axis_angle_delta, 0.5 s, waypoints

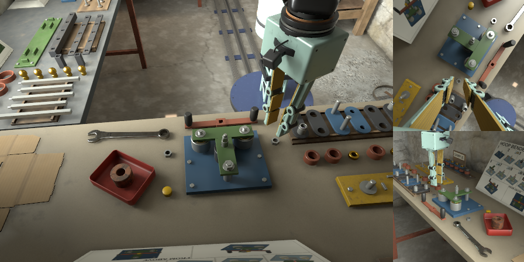R 764 -272 95, 1 -1 -100, -91 -42 0, 32. Camera 1179 -469 562, -65 0 -76, 6 100 -5

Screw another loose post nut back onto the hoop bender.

position: -0.9 1.1 -3.1; rotation: 0.04 0.05 1.00 13.0; gripper: 3.3
